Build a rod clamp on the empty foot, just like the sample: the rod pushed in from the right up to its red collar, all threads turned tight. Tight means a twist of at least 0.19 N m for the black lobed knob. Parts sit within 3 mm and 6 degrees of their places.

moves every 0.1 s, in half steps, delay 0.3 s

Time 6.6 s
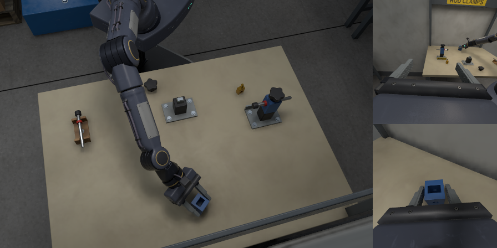C564 R526758302565559453441500419045e461687395 L572687532525516404403504476110e497628584

hold
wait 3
R499464507500492500500
R498430514500484500500
R493400537499472499500
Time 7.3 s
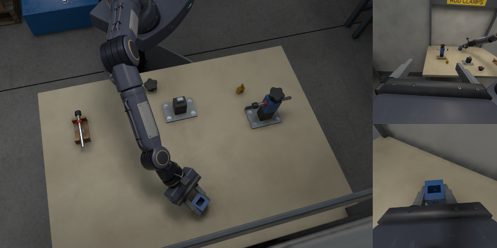C564 R526758302565559452441500419040e461687395 L572687532525516404403504476110e498628584

R488402565500464500500
R482420590500460500500
R478436605500458500500e444438533
R475454617501458499500
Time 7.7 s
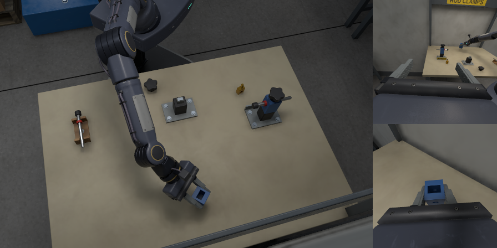C564 R525742309572559464456500410040e457677398 L572687532525516404403504476110e497628584

R471464624501456499500
R470474628500456500500
R470484628500456500500
R470492628500458500500
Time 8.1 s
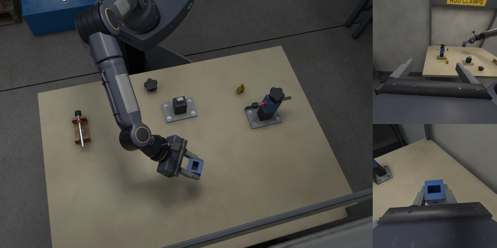C564 R520732328579559483480500402040e449667404 L572687532525516404403504476110e497628584

R469498627500458500500
R472500611500462500500
R479504584501470501500
R487504551501482501500
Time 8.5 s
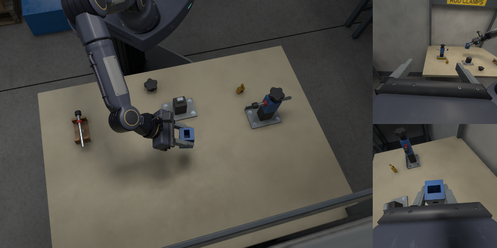C564 R513730357580559510513499401040e440655414 L572687532525516404403504476110e498628584

hold
hold
R499498501
hold
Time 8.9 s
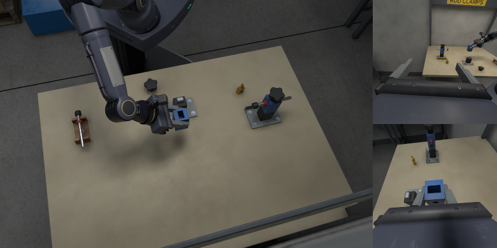C564 R510731368577560521526500404040e439653416 L572687532525516404403504476110e497628584

hold
hold
R499496504
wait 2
R499498501
hold
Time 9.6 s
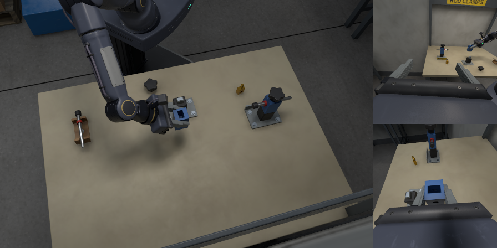C564 R510731368577560521526500404040e439653416 L572687532525516404403504476110e497628584

R499498516
R500498541
R501498564
R500498574
R500500576
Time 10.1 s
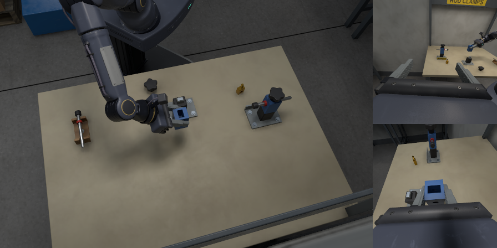C564 R510731369577560521526500404040e439652417 L572687532525516404403504476110e497628584

R500504576501498499500
R501506566
R500510555e492486520
R500512538500500500500
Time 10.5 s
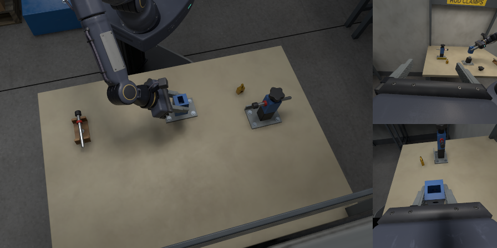C564 R510731385578560521526500403040e438644426 L572687532525516404403504476110e497628584

R499512518
R500512506
R500512500
R499514501
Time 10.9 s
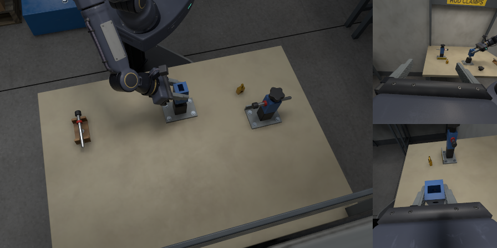C564 R510733394578559521527500404040e437642429 L572687533525516404403504476110e498628584

R499516501
R499518501
R500522503
R500518503
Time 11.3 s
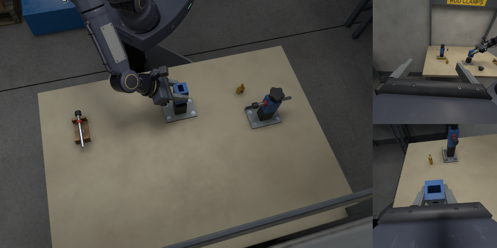C564 R510736395578559522527500404040e436644427 L572687532525516404403504476110e498628584

hold
hold
R497502503500500500518
hold
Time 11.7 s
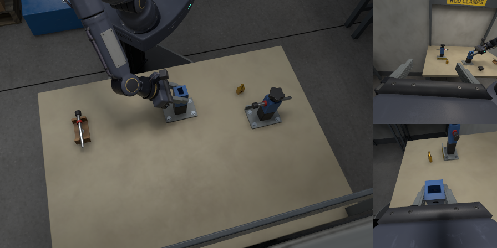C564 R510740395578559522527500404040e436646424 L572687532525516404403504476110e498628584

hold
hold
hold
hold
R497494500
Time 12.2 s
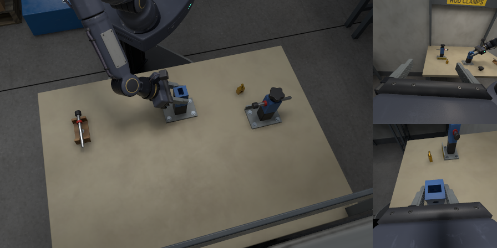C564 R510741395578559522527500404052e436646424 L572687533525516404403504476110e498628584

R481480496
R463462493500500500478
R450452489
R452448490
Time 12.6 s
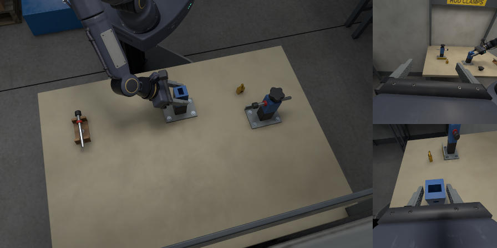C564 R509740395578559522527500404058e436646424 L572687532525516404403504476110e498628584

R473450497
R502454507499502501500
R544466520500502503500
R576476530500502503500
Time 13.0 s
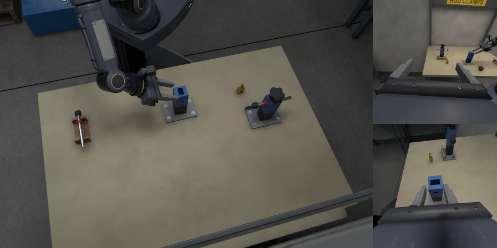C564 R500730392578559521526500404037e436641431 L572687532525516404403504476110e498628584

R593490535500500503500
R600500539499502504500
R599506538
R599512535497502503500
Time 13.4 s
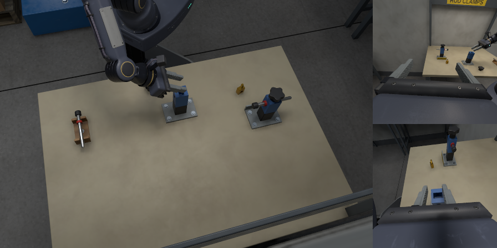C564 R513724398577561520525501403036e440637437 L572687533525516404403504476110e498628584

R599518535497502503500
R597524534e522528450
R594530534500502503500e531534444
R592538531500504503500
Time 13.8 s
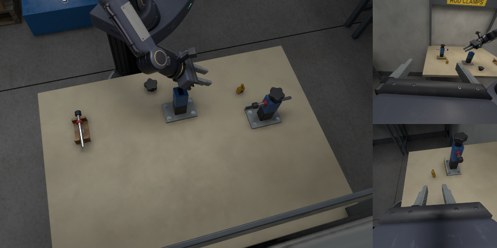C564 R531726404575563519524500403036e442638434 L572687533525516404403504476110e498628584

R587548530499504504500
R580558526
R561562519497502503500
R539556512
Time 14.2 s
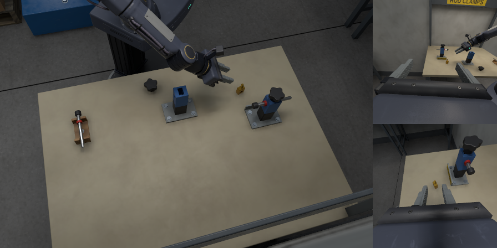C564 R553735412574565517522500403036e453646420 L572687533525516404403504476110e497628584

R517534505
R504512501500500500500
hold
hold
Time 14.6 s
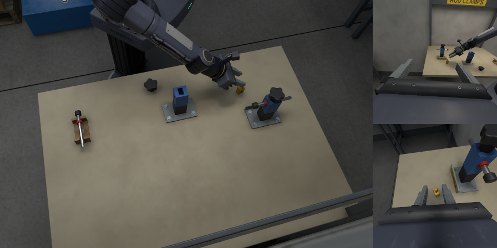C564 R563746415573566516522500402036e462655412 L572687532525516404403504476110e497628584

R504514501
R511530502
R516540504
R513536504
R506522503
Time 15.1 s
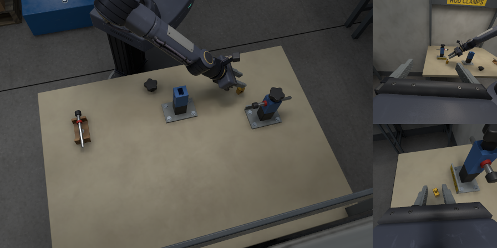C564 R563747415573566516522500402036e462656411 L572687533525516404403504476110e498628584

hold
R499498501
R499498501500500500464
hold
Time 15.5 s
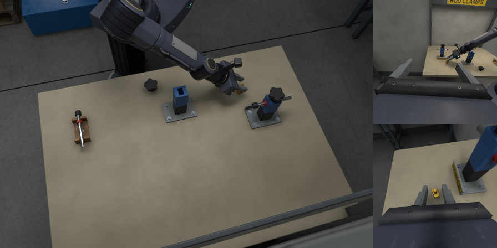C564 R566755415573566516522500402036e465663406 L572687532525516404403504476110e498628584

hold
hold
hold
hold
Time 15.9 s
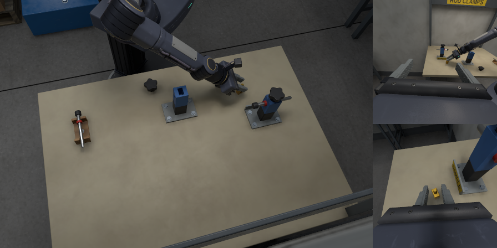C564 R566755415573566516522500402018e465663406 L572687532525516404403504476110e498628584

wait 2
R499476501500508500500
R499456499500516500500
R497444497500526500500
R496450493500534500500
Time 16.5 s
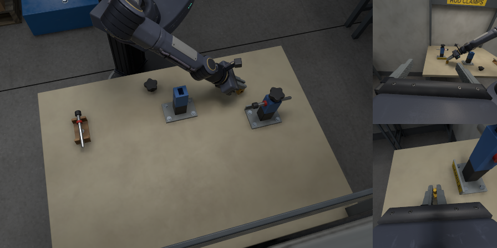C564 R566755415573566516522500402009e465663406 L572687532525516404403504476110e498628584

R494454492500538500500
R491454492499538499500
R487456491499538499500
R483456489500540500500
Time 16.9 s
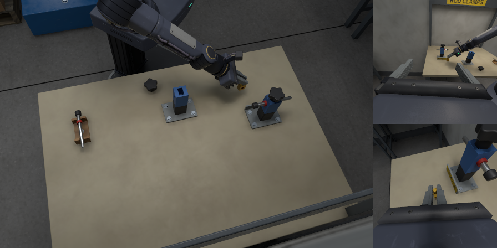C564 R566744414575566501501500400009e463653414 L572687533525516404403504476110e498628584

R480458489500540500500
R478458488500538500500
R474460487500538500500
R473460485500538500500
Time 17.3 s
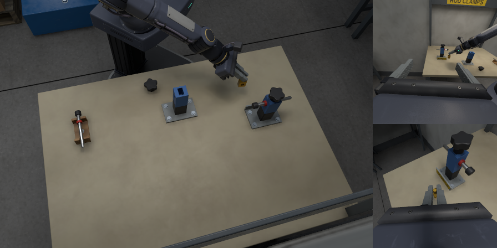C564 R563737412573566483477500403009e461647419 L572687532525516404403504476110e498628584

R468464487500538500500
R467466485500538500500
R463468484500540500500
R461472486500538500500
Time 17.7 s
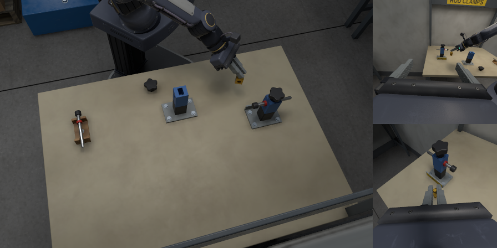C564 R559729409566566464452500413009e460640428 L572687533525516404403504476110e498628584

R460474484500538500500
R459474486500538500500
R457476484500540500500
R454478484499540499500
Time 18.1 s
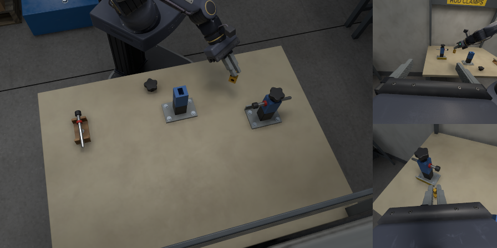C564 R552722406553566447429500429009e458636433 L572687533525516404403504476110e498628584

R453482483499540499500
R451484485500538500500
R453486486500538500500
R453488486500538500500
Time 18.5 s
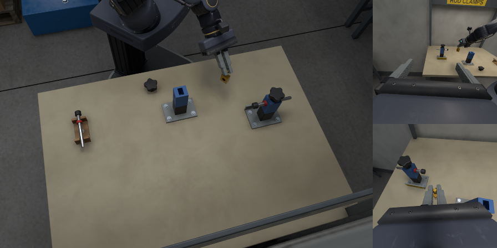C564 R543718402537566435413501451009e457635436 L572687533525516404403504476110e498628584

R451492485499538501500
R451494485499538501500
R453498486500536500500
R460500490500532500500
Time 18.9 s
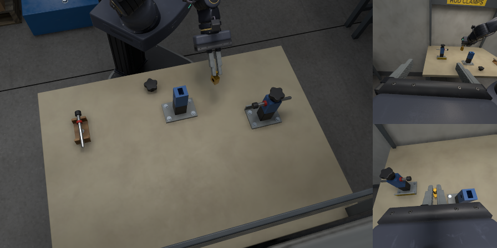C564 R533715399518566427403501477009e457634437 L572687533525516404403504476110e498628584

R473500494500520500500
hold
hold
hold
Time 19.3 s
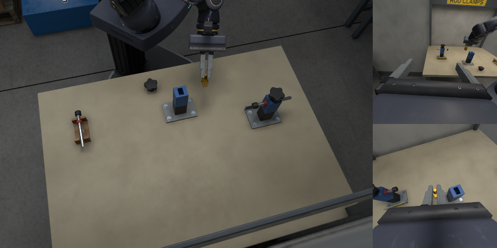C564 R524715396499566425400500502009e459635436 L572687533525516404403504476110e498628584

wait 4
R497500500
hold
hold
hold
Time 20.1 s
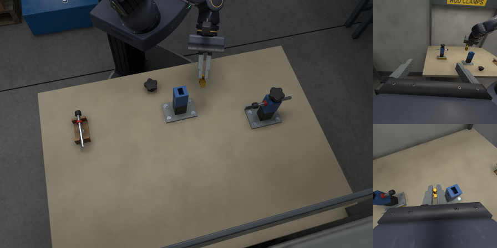C564 R523715395496566425400500505009e459635436 L572687533525516404403504476110e498628584

R472498495
R443500490500502500500
R425502487
R429506488
R447510492
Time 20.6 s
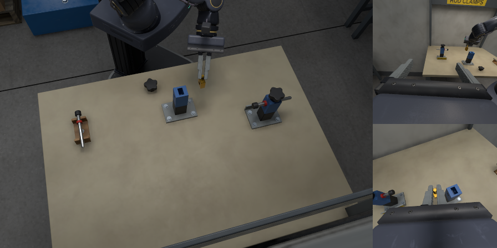C564 R520715394496566425400500506009e455633439 L573687533525516404403504476110e498628584

R467514497
R484516499500502500500
R494514500
R497514500
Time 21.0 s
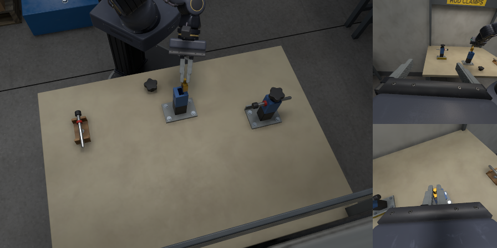C564 R508717392496566425400500506009e448631445 L572687533525516404403504476110e498628584

R499512501
hold
hold
hold
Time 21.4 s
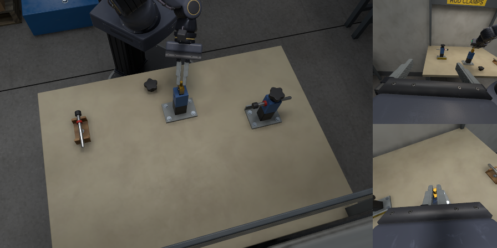C564 R506720392495566425400500507009e449632444 L572687533525516404403504476110e498628584

R499514501
R499530501
R499538499
R499536499
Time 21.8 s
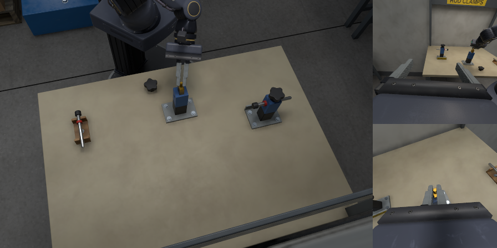C564 R506721392495566425400500507009e450632443 L572687533525516404403504476110e498628584

R499528501
R497516503
R499506501
hold
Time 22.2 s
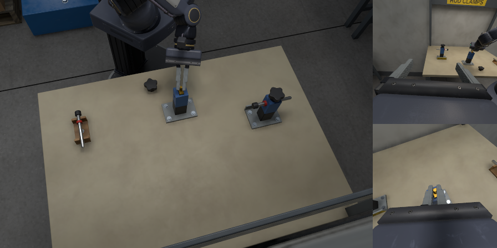C564 R506728391495566425400500507009e454634438 L572687533525516404403504476110e498628584

hold
hold
R499502501500500500519
hold
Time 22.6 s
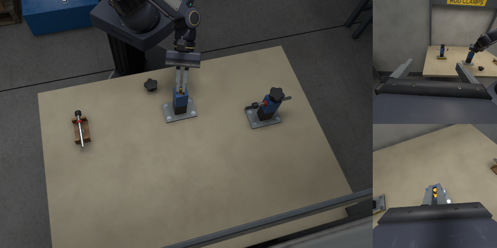C564 R506730392495566425400500507009e455635437 L572687533525516404403504476110e498628584

hold
hold
hold
hold
R499484504500500500510
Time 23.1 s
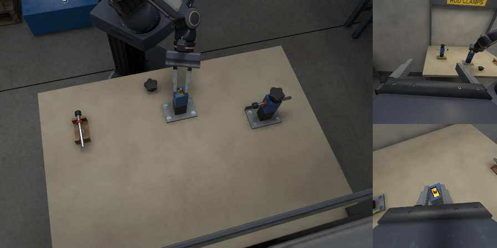C564 R506730392495566425400500507028e455635436 L572687533525516404403504476110e498628584

R499458510
R488440513500498500500
R465440508500494500500
R436454501500492500500
R409472492500492500500
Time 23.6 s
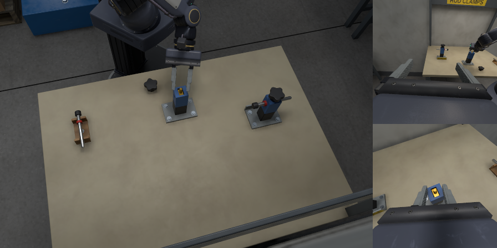C564 R506727392495566425400500507038e453633439 L572687532525516404403504476110e498628584

R393488485500490500500
R390500482500490500500
R393510482500490500500
R396516479500490500500
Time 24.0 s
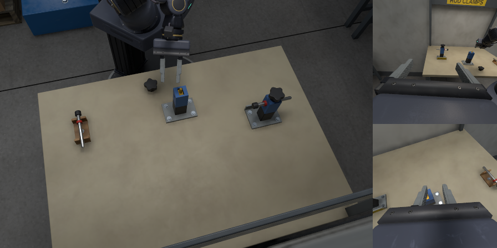C564 R494717392498566425400500502038e439629458 L572687533525516404403504476110e498628584

R397520478500490500500
R402522479501492501500
R407524479501492501500
R416524481500492500500
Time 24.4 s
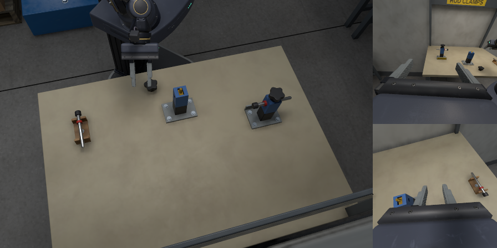C564 R472719388504566425400500495038e432628477 L572687533525516404403504476110e498628584

R423526483500494500500
R424528481500494500500
R423532480501494501500
R423536480501494501500
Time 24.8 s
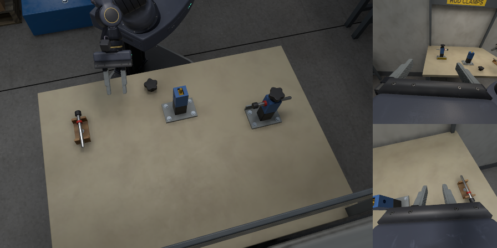C564 R453724383509566426401500488038e429630479 L572687533524516404403504476110e498628584

R419546476501494501500
R414556472501492501500
R417568469501490501500
R430574470500492500500
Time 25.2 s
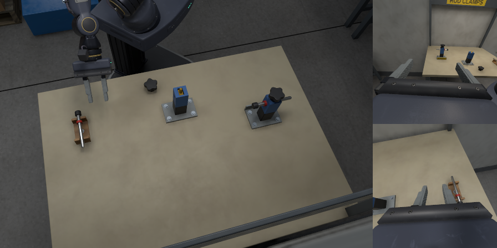C564 R436731378513567427402500482038e409640475 L572687533524516404403504476110e498628584

R451576473500492500500
R474570478501494501500
R493542488
R498516496
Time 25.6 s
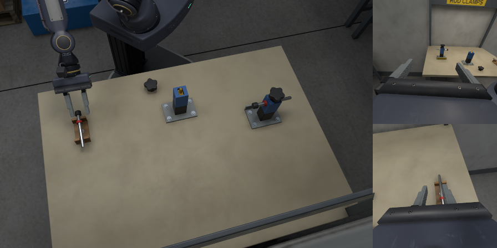C564 R421745371518566428403501476038e392656469 L572687533524516404403504476110e498628584

hold
hold
hold
R501498501
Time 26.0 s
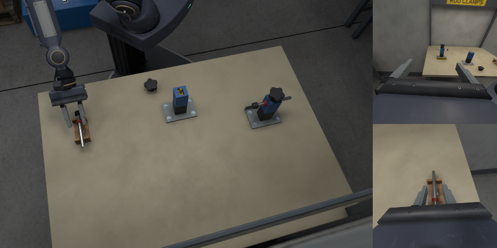C564 R419753369520567428404500474038e389661466 L572686533525516404403504476110e498628584

hold
R504498501
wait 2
R500498500
hold
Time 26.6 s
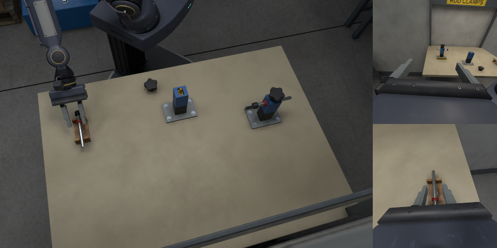C564 R419753369519567428403500474038e389661466 L572686533525516404403504476110e498628584

R501506499
R505522491
R508538486
R508542483
R505534486
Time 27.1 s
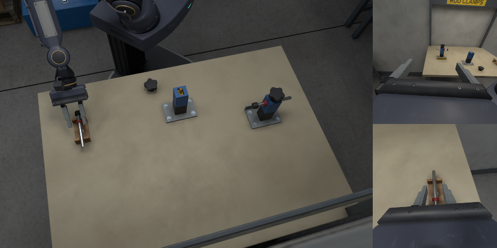C564 R419754369519567428403500474038e389661465 L572687533525516404403504476110e498628584

R503518494
hold
hold
R501498501500498500462
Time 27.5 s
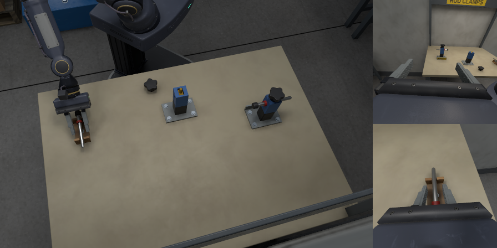C564 R421762365520567428403500474038e385669460 L572686533525516404403504476110e498628584

hold
R500498500500500500500
hold
hold
